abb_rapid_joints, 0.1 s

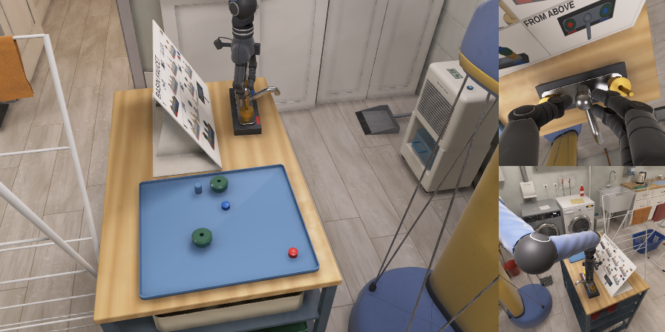R joints 92 82 -120 113 -65 -11 -118, 515 -600 100, 0 -1 -100, -55 -84 1, 32, tips 0 -28 177, 15 27 178, -15 27 178. Torso joints 919. Camera 881 475 837, -24 -68 -69, -94 34 0
MoveAbsJ [92.3,81.8,-119.7,112.8,-64.7,-10.6,-118.1], vmax, fine, tool0;
g_MoveTo 32.1;
Set_thumb [0.0,-27.8,176.6];
Set_index [15.2,26.5,178.1];
Set_middle [-15.2,27.0,178.3];
Set_torso [918.6];

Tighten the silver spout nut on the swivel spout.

MoveAbsJ [93.4,81.8,-121.2,113.1,-64.3,-10.7,-141.0], vmax, fine, tool0;
Set_thumb [0.0,-27.5,176.3];
Set_index [15.2,26.1,178.1];
Set_middle [-15.2,27.0,178.4];
Set_torso [919.9];
